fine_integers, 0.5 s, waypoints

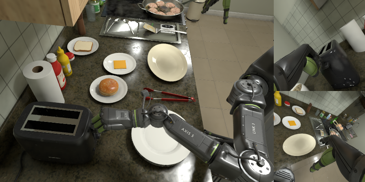R 359 42 376, 0 0 -100, 100 0 0, 96, tips 15 -12 123, 21 106 124, 4 106 125, -13 107 122, -28 104 102. L 309 724 189, 40 54 -74, -43 -60 -67, 0, tips 21 -44 81, 18 -48 125, 6 -44 75, -10 -40 66, -22 -38 60. Camera -13 863 772, 46 -46 -76, -65 -76 7
35855,4194,37621,22216,22208,-21,9600,1492,-1201,12307,2112,10562,12425,393,10631,12533,-1256,10666,12163,-2816,10434,10224,30935,72432,18873,-23120,7456,-3019,0,2086,-4408,8080,1754,-4768,12453,613,-4382,7458,-1007,-4029,6625,-2227,-3840,5976

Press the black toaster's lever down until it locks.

35732,4043,37657,22227,22212,-6,9600,1492,-1200,12307,2112,10562,12425,393,10631,12533,-1256,10666,12164,-2816,10434,10224,30874,72382,13005,-23102,7453,-3025,0,2149,-4416,8089,1756,-4752,12464,604,-4354,7479,-1008,-4030,6616,-2224,-3841,5968
